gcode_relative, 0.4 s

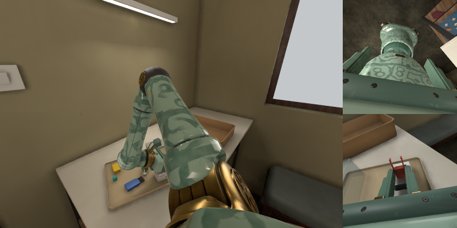R 219 -585 64, -73 -56 -39, -61 79 0, 21. L 324 36 236, -12 -1 -99, 0 -100 1, 110. Base. Head -81 21. Camera 156 -92 471, 15 -92 -36, -99 -16 0

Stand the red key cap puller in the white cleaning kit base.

T1 G91 G1 X-0.6 Y0.4 Z-7.9 A0.0 B0.0 C0.0 S12.9
